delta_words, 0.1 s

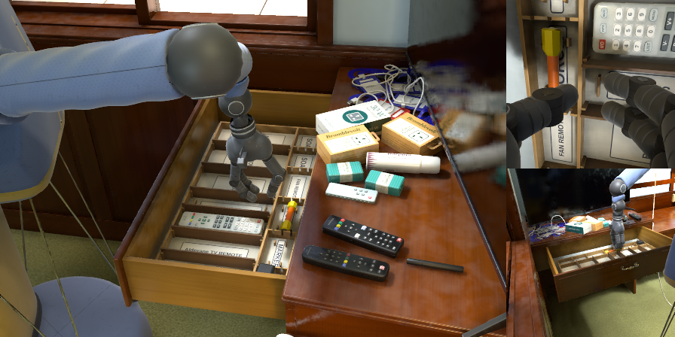R -47 1045 1276, 17 98 -4, -96 17 24, 23, tips 0 -23 176, 15 22 179, -15 22 178. Base. Camera 1823, -4 61 79, 100 7 0

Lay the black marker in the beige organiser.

R right 0 open 1t500500500i500500500m500501500 B500500500
